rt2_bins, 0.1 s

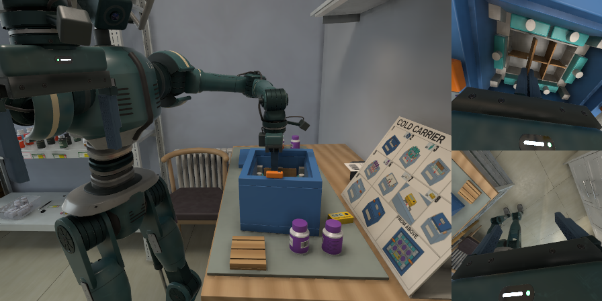R 354 -325 350, 0 0 -100, 0 -100 0, 110. L 413 226 131, 0 1 -100, 30 -95 -1, 2. Base. Camera 676 -506 445, -48 82 -31, 87 49 -5

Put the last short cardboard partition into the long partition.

0 128 128 128 128 128 128 0 128 128 126 128 128 128 255 128 128 128
